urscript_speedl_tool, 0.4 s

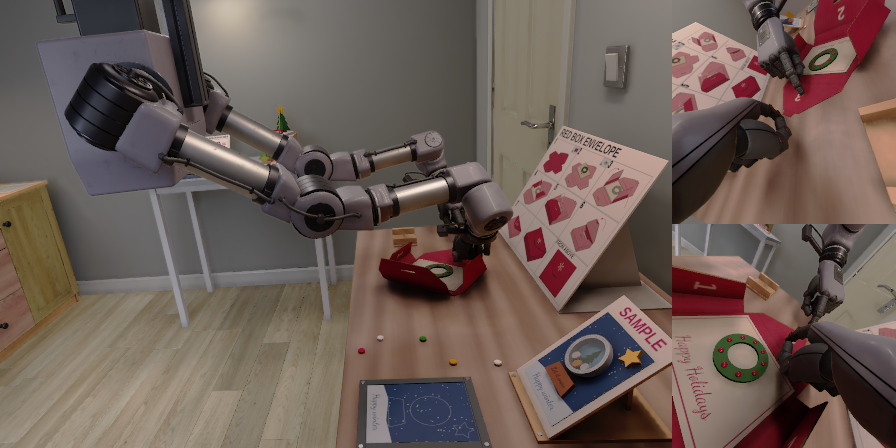R 244 458 921, -3 99 10, 10 -10 99, 0, tips 33 78 95, 27 116 119, 5 40 64, -11 38 58, -27 36 55. L 266 443 1113, 6 100 -5, -38 7 92, 0, tips 33 -78 94, 26 -110 121, 5 -40 64, -11 -37 59, -27 -36 55. Base. Camera 456, -3 33 94, 99 10 0

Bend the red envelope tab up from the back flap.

speedl(in_tool([0.002, 0.004, 0.006, 0.00, 0.00, 0.00]), a=5) # right
rq_move(255) # right
set_thumb([0.000, 0.000, 0.000]) # right
set_index([-0.003, -0.015, 0.001]) # right
set_middle([0.000, 0.000, 0.000]) # right
set_ring([0.000, 0.000, 0.000]) # right
set_little([0.000, 0.000, 0.000]) # right
speedl(in_tool([-0.005, -0.013, 0.025, 0.00, 0.00, 0.00]), a=5) # left
rq_move(255) # left
set_thumb([0.000, 0.000, 0.000]) # left
set_index([0.000, 0.000, 0.000]) # left
set_middle([0.000, 0.000, 0.000]) # left
set_ring([0.000, 0.000, 0.000]) # left
set_little([0.000, 0.000, 0.000]) # left
set_base([0.000, 0.000, 0.000])
